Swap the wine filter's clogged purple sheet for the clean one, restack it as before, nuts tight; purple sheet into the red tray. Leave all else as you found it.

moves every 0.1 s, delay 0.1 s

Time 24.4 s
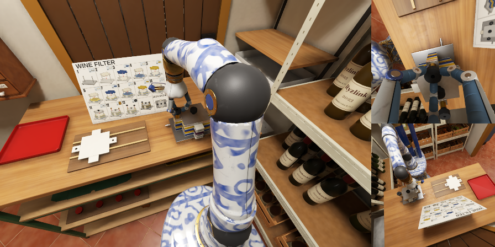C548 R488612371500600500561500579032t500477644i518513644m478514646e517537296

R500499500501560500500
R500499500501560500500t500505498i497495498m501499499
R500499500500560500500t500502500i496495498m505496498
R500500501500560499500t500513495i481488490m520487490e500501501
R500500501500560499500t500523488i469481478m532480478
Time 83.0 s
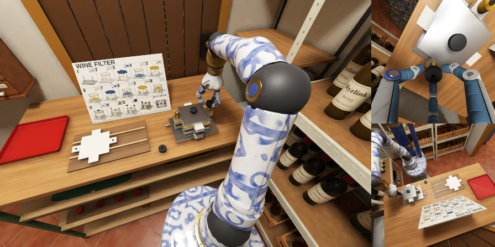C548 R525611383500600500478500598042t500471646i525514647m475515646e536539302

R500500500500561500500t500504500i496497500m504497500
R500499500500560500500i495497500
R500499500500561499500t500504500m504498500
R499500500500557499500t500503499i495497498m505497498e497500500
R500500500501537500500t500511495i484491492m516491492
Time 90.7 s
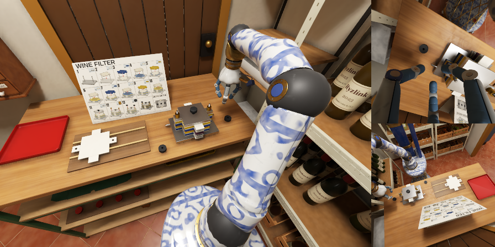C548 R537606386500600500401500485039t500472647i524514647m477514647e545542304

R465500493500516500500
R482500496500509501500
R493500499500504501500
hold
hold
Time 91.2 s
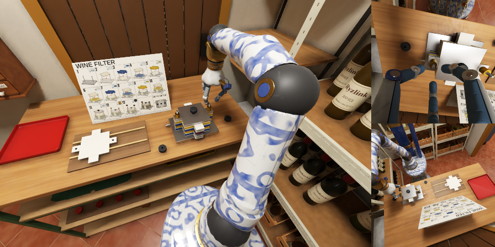C548 R525606383500600501400500505040t500472647i524514647m476514647e541541303

R501508499t500501500m501500500
R502517498t500504498i495497498m505497498
R502523498t500502500i498499500m502499500
R501523499t500507500i494497500m506496500
R500519500t500510501i492495501m509495501
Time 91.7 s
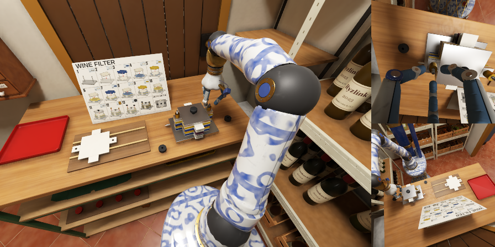C548 R525613383500600500400500505034t500475646i521512646m479512646e542541303

R500514500t500511500i491495500m509495500
Rt500504499i494497498m506497498
R501502500t500509496i488493494m512493494
Rt500512493i484490490m516490490
Ri485491492
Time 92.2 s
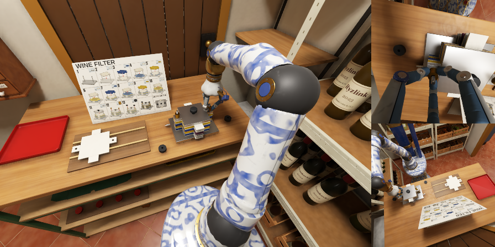C548 R526618383500600500400500505016t500484646i514508646m486508646e543541304

hold
Rt500511495
hold
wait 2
R501488500
R501476500
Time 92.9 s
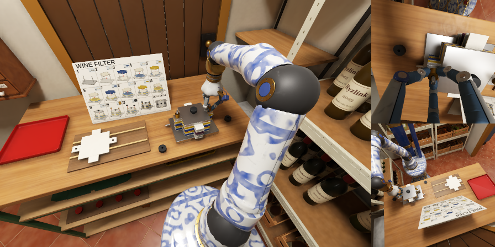C548 R526617382500600500400500505015t500485646i513508646m487508646e542541304

R502467499
R506467497
R522473491499502500500
R537481484499503500500i487490492m513490492
R546491481500504500500
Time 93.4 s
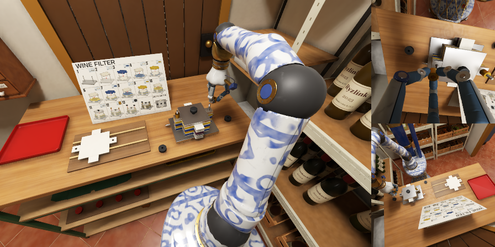C548 R534603379500600500400500507015t500485646i513508646m487508646e542539298

R547500480500504500500
R541515482499504500500
R534530485499503500500e509499491
R524542490500503499500
R516548493500504499500
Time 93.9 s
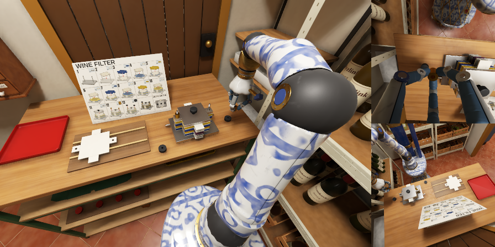C548 R554613371500600500401500513015t500485646i513508646m487508646e545537291

R508551496500504500500
R505552497500503500500
R502549498500503500500
R501542499500503499500
R500530500
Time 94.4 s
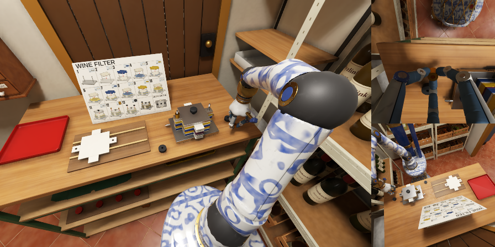C548 R556639370500600499402500519015t500485646i513508646m487508646e551541297

R500517500t500509495i490493494m510492494
R500507500501500500500t500503498i496498498m503497498
R500503500t500499500i501500500m499500500
Rt500499500i501501500m499501500
Rt500498500i502501500m499501500
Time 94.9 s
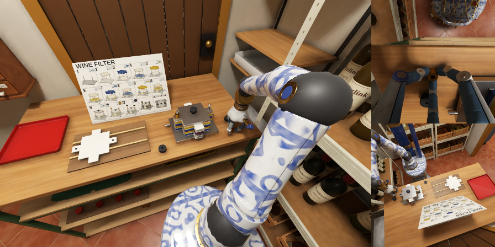C548 R556644370500600500402500520018t500483646i515509646m485508646e552542299

Rt500498500i502501500m498501500
Rt500494500i505503500m495503500
Rt500493500i506504500m493504500
hold
Ri504502501
R499500500
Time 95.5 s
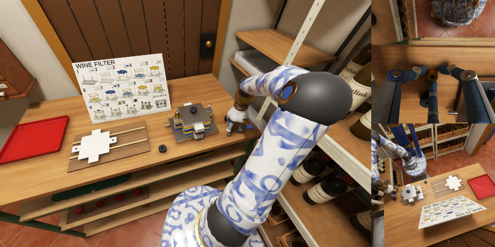C548 R556644370500600500402500520034t500475646i521512646m478512646e552542299

hold
hold
hold
R500488500
R500475500t500497501i502501500m498501501
R499463500
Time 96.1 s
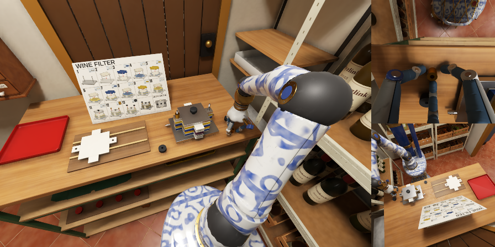C548 R556641370500600500402500520035t500475646i522513647m478513646e550540297

R498455500
R495450500m499501500
R492449500
R484452501
R475458501
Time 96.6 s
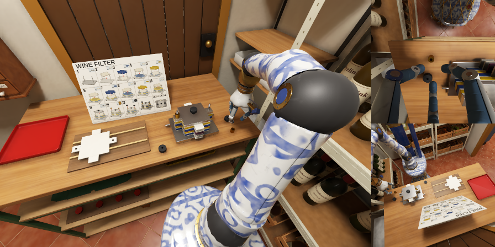C548 R554617370500600501402500520040t500472647i524514647m476514647e543536290

R463471501
R454485501
R450495502e493500502
R448499502
R448500501
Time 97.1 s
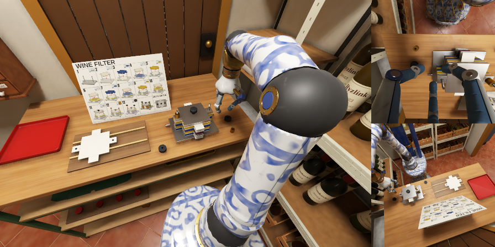C548 R535607370500600500402500520040t500472647i524514647m476514647e538535289

R447500501
R448500501
R449500502
R448500501
R449500501
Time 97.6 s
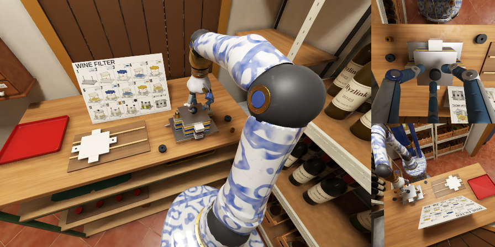C548 R505607371500600500402500520040t500472647i524514647m476514647e533537296

R458500501
R469500501
R483500501
R494500500
hold
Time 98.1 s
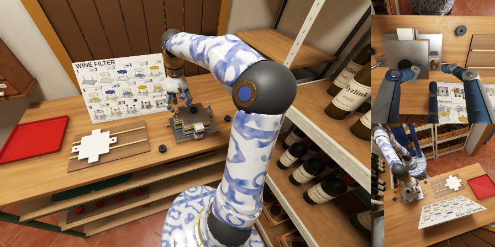C548 R488607371500600500402500520040t500472647i524514647m476514647e530539301

hold
hold
R501508499t500501500i499500500m501499500
R501516499t500505498i495497498m505497498
R501522499t500503500i498499500m502499500
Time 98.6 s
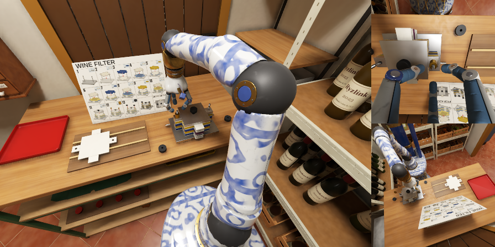C548 R488609371500600500402500520039t500472647i524514647m476514647e530539301

R500523499t500508500i494496500m506496500
R500519500t500511501i491495501m509495501
R500513500t500508500i493496500m507496500
R500507500t500506498i492496497m507496497
Rt500510495i487492493m513492493e503501502
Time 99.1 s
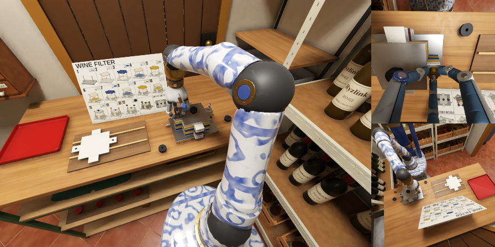C548 R488618370500600500402500520018t500484647i515509647m485509647e531539303

Rt500513493i483490490m517490490
Ri484491491
R500498499m515492492
R500488500
R500476500
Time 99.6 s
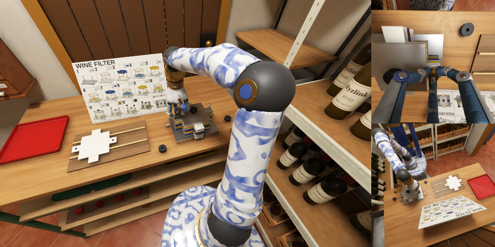C548 R488618370500600500402500520015t500485646i514508646m486507646e531539303

R501467502
R503465507
R509473524
R515483540
R519494550
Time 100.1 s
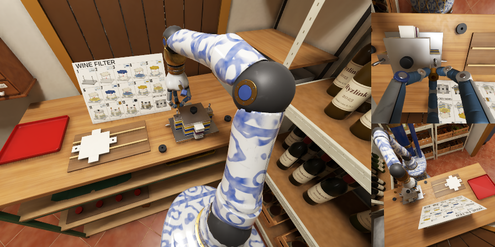C548 R491603377499600500402499520015t500485646i514508646m486507646e532542309

R519499552
R520504553
R519508552
R518518549
R516527545
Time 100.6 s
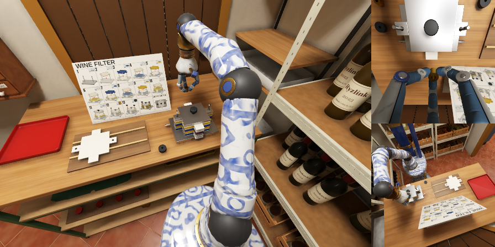C548 R501604403499600499402499520015t500485646i514508646m486507646e528560331

R514538537501500499500
R510545529
R508551521
R505553515
R504552508i485490491m515493492e514511506
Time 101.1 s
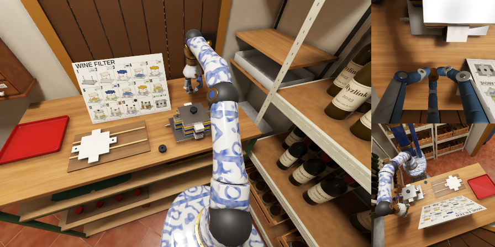C548 R506626419500600499402500520015t500485646i514508646m486507646e527575342

R502546504
R500533501
R500519500t500509496i488493494m511495494
R500509499t500503499i496498498m504498498
Rt500499500i500501500m499500500
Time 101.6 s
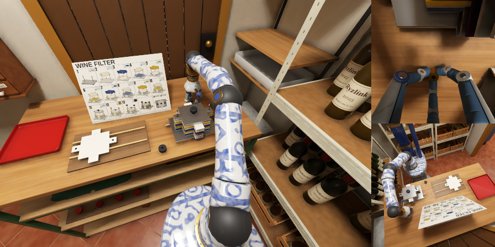C548 R507643420500600500402500520015t500485646i514507646m487508646e531577343

R500500500t500499500i501501500m499500500
Rt500498500i501501500m498501500
R500500500t500498500i502501500m498501500
Rt500494500i505503500m495503500
R500499500t500492500i506504500m494504500
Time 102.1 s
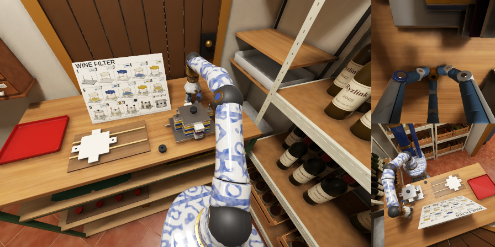C548 R507644420500600500402500520020t500483646i516509646m484509646e531577343

R500489500
R500477500t500498500i501501500m498501500
R500464499t500495500i505503500m495503500
R500455498t500492500i506504500m493504500
R499449497i506504500
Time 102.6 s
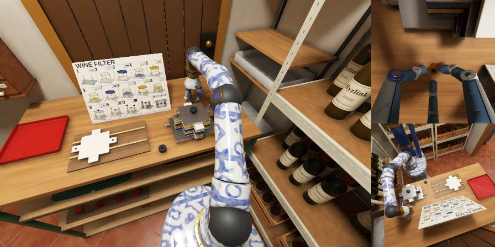C548 R507633420500600500402500520037t500473646i523513646m477513646e528575342

R499448494
R499448489
R500451483
R500461475500500499500
R500475468
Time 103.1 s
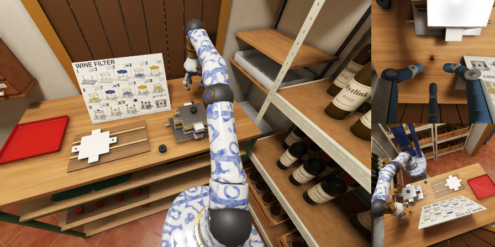C548 R507607415500600501402500520049t500467646i528516646m472516646e524569338

R501485460
R500493453e529454454
R500497447
R500499445
R499500450
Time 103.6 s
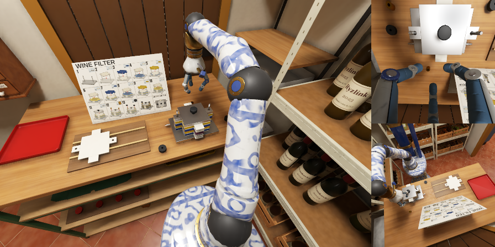C548 R507602395501600501402501520049t500467646i528516646m472516646e535549319

R499500459
R500500473
R500500487499500500500
hold
hold
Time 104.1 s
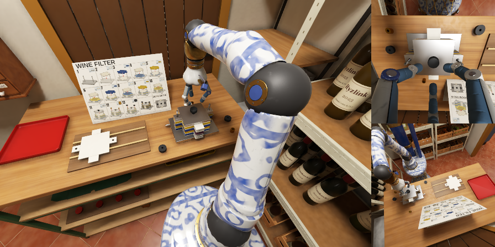C548 R507602377501600501402501520049t500467646i528516646m472516646e535539300

hold
R501511500500500502500
R501524499500500503500
R501533499500500503500
R500535499t500502500i498499500m501499500
